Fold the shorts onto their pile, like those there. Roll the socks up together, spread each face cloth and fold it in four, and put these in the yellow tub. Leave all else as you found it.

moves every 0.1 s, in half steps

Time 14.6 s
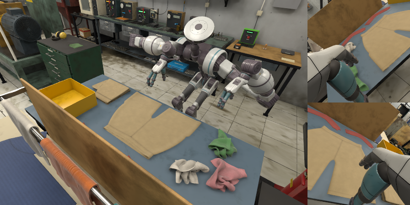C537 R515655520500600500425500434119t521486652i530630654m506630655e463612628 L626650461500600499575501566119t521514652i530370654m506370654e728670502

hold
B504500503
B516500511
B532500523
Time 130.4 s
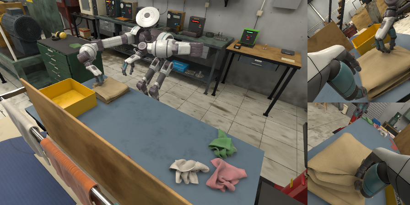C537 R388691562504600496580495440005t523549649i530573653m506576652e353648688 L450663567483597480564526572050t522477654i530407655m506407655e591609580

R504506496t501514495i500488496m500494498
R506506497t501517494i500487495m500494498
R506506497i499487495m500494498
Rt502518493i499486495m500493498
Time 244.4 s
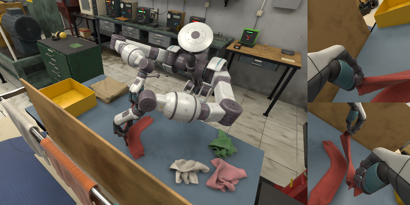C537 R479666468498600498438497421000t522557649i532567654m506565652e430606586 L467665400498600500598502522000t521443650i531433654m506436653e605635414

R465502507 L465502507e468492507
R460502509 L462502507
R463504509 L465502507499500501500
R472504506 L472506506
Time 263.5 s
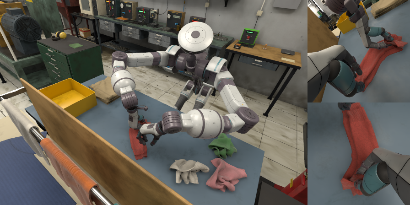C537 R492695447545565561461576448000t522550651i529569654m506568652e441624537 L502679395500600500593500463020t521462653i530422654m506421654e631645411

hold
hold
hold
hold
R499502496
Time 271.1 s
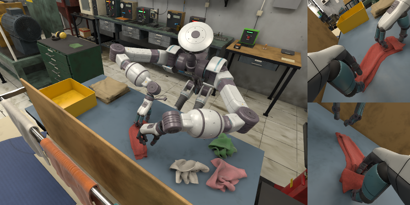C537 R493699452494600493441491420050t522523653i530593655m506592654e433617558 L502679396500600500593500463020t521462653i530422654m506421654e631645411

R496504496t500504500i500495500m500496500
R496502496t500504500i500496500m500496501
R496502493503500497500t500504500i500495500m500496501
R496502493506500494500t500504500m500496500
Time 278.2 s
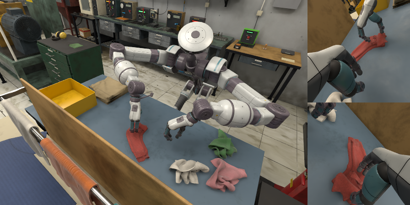C537 R483693439501599511487511401065t521516653i530601654m505601654e432616561 L540678407500600500599500511020t521462653i530422654m506421654e677642421

R500512503490496501500t500492500i500508500m500508500 L550500515501482499500
R499514504490498501500t500500501i499500500m501500500 L545500514500482500500
R500518503490500501500t500499500i499500500m501500500 L544498512500484500500
R500520503490500501500t500497500i500502500m500502500 L543498514500486500500
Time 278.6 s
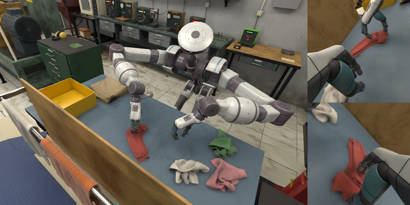C537 R483696439500600503489503401074t521511653i529605654m506605654e431619565 L549678410499600500597501523020t521462653i530422654m506421654e687641425

R500522503492500500500 L537500514501486499500e534488520
R499520501492500500500 L530500510501488499500
R500516500e497508506 L520500505500492500500
R500512500497500500500e497504506 L514498503500496500500
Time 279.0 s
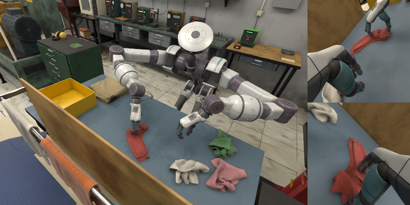C537 R483700439499600498489498401081t521507653i530608654m506608654e430623567 L555678412500600500595500531020t521462653i530422654m506421654e694640429

R500506500497500500500e499502504 L507500501
hold
Rt501500501
hold
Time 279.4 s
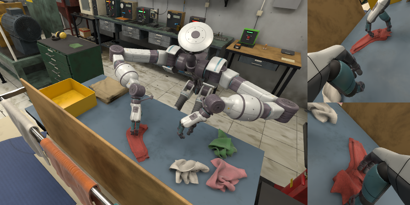C537 R483700439500600497489497401081t521507653i530608654m506608654e430623567 L556678413500600500595500532020t521462653i530422654m506421654e694639429

hold
R500506497t500502500i500499500
R499506496t501507500i500495500m500498500 L500500500
R499506493t500502500i500497500m500497500
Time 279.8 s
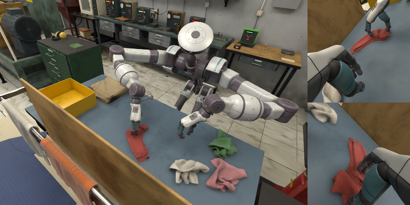C537 R483700439499600497489497401077t521509653i530605654m506608654e430622566 L556678413500600500595500531020t521462653i530422654m506421654e694639429

R499506493t500504500i500495500m500495500
R499506493t500504500i500496500m500495500
R499506493i500495500m500495500
R499506493t500505500i500496500m500495500
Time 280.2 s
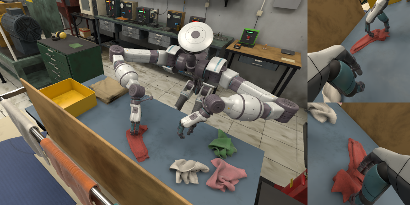C537 R482700438500600497489497401070t521511653i530601654m506602654e430623565 L556678413500600500595500531020t521462653i530422654m506421654e694639429

R500506492500500500500t500505500i500496500m500495500
R500504492506500500500i500496500m500495500
R499502490510500499500t500505500i500495500m500495500
R498498487517500497500t500505500i500496500m500496500
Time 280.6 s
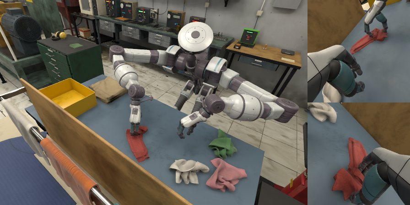C537 R482700436500600502489502401059t521517653i530595655m506595654e431622563 L556678413500600500595500532020t521462653i530422654m506421654e694639429

R497494486523500497500t500505500i500496500m500496500
R500492486530500498500t500504500e522470446
R498494487533500498500t500504500i500497500m500497500e528468438
R500494486534500497500t500504500
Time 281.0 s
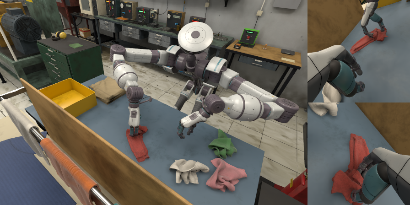C537 R482698434502598522489522403049t521522653i530591654m506591654e435617553 L556678413500600500595500532020t521462653i530422654m506421654e694639429

R498494484535500495500t500504500i500497500m500497500
R498494484535500495500t500504500
R498494484534500497500t501504500i500497500
R500496486534500497500t500501500i500499500
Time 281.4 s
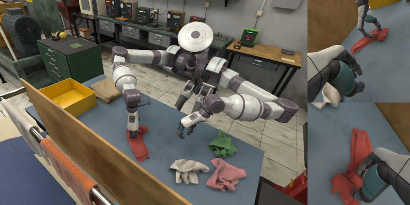C537 R482697432505589544490545411042t522526653i530588654m506589654e441615540 L556678413500600500595500531020t521462653i530422654m506421654e694639429

R500498486534500497500t500503500i500497500m500497500
R498500484534500497500t500501500i501500500m500500501e543502430
R498500484531500497500t500508499i500495499m500498500e543504433
R500500489521500498500t500501500i500499500m500499500e531502457
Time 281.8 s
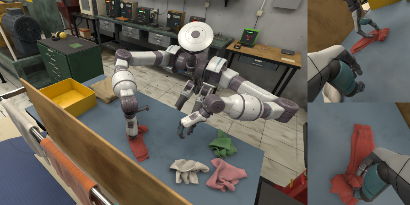C537 R482696430508577563491564423035t522531653i530585654m506586654e449616527 L556678413500600500595500532020t521462653i530422654m506421654e694639429

Rt500501500
Rt500508499i500496500m500498500
Rt500500501i500500501m500500501
Rt500502500i500498500m500499500
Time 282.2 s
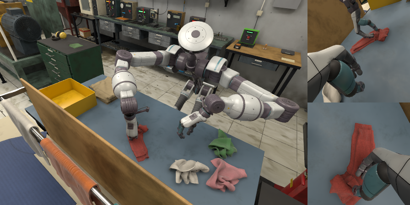C537 R482696430507576564491565424029t522534653i530583654m506583654e450616524 L556678413500600500595500531020t521462653i530422654m506421654e694639430

Rt500497500i500502500m500502500
Rt500498500
Rm500503501
Rm500503501
R499496501497500500500
R500488503493504501500
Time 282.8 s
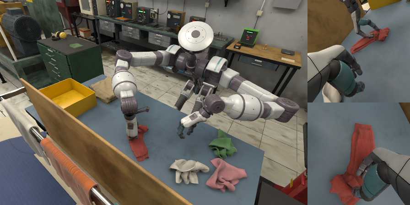C537 R482696430507577564491564424034t521531653i530585654m506585654e450616525 L556678413500600500595500531020t521462653i530422654m506421654e694639430

R503476508487508502500m500502501
R504464513482514502500m500500501
R503462517477516503500m500499500
R503468520475518506500
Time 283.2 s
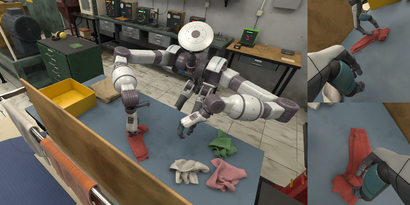C537 R482690432510584554484555418035t521531653i530585654m506586655e445612533 L556678413500600500595500531020t521462653i530422654m506421654e694639430

R504480521473518507500e472470562
R507490524472520509500e475470562
R512496528470522510500
R516500532469522512500
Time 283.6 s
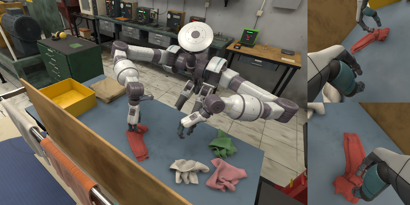C537 R484688436511593535469536412034t521531653i530585654m506586655e440606546 L556678413500600500595500531020t521462653i530422654m506421654e694639429

R514502534469524512500
R516504535470524513500
R516506532473522513500
R516506530475520514500
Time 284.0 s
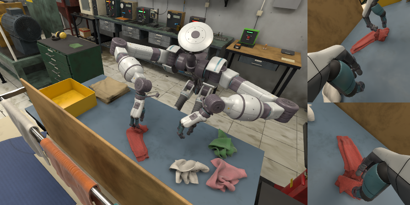C537 R487688442506599513453514413034t521531653i530585654m506586655e437604556 L556678413500600500595500531020t521462653i530422654m506421654e694639429

R513508524477518512500
R510508521480514511500e497502509
R507512515485508510500e497500506
R507516510489504509500
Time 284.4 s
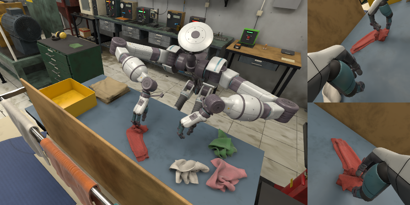C537 R488690445498600498444497417034t521531653i530585654m506586655e436605558 L556678413500600500595500531020t521462653i530422654m506421654e694639429

R506524506492500506500
R503532503493500504500
R500534503494500503500
R500534503496500504500
